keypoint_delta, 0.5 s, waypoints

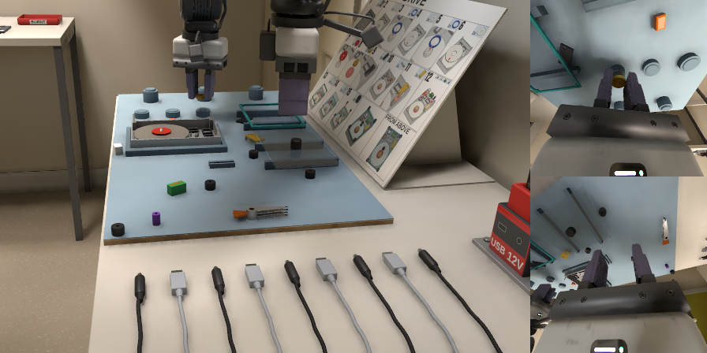R 45 211 750, 0 100 0, -2 0 -100, 41. L -115 286 1062, 0 100 0, -99 0 15, 21. Base. Camera 347, 1 40 92, 100 -3 0

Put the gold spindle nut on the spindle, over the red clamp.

R500500500 L468497409525499480476499518 B500500500
